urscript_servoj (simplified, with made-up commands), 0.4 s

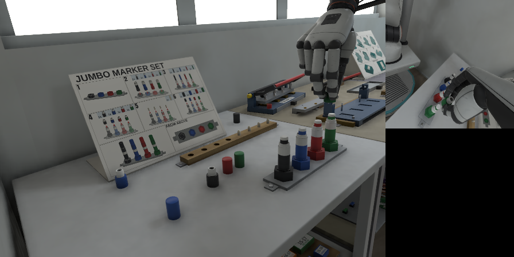R joints 16 12 87 -13 127 -167, 506 -19 1017, 0 1 -100, -30 95 1, 17, tips 21 47 177, 34 84 178, 9 85 178, -14 61 79, -31 59 72. Torso joints 376. Base. Camera 60 553 1167, 87 -37 -32, -42 -90 -10
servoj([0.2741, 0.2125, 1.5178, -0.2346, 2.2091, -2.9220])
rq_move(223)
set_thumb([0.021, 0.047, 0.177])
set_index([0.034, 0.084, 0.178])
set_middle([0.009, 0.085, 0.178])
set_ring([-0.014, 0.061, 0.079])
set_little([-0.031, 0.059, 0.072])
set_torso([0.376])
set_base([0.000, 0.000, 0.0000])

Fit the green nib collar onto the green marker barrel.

servoj([0.2749, 0.2141, 1.5297, -0.2253, 2.1909, -2.9187])
rq_move(251)
set_thumb([0.023, 0.067, 0.170])
set_index([0.032, 0.074, 0.174])
set_middle([0.008, 0.076, 0.174])
set_ring([-0.014, 0.062, 0.079])
set_little([-0.030, 0.059, 0.072])
set_base([0.000, 0.000, 0.0001])
